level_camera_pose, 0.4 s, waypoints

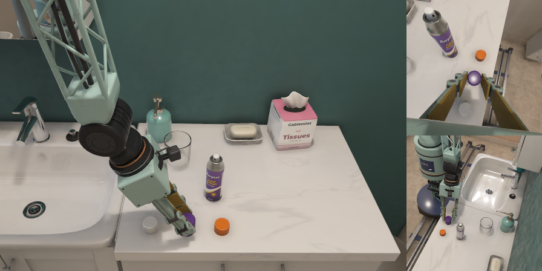R -25 719 535, 42 91 7, 18 0 -98, 44. Camera 765, 2 64 76, 100 -3 0
R494680384542591507518500402044

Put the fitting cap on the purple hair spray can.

R493667386542591508519500402031
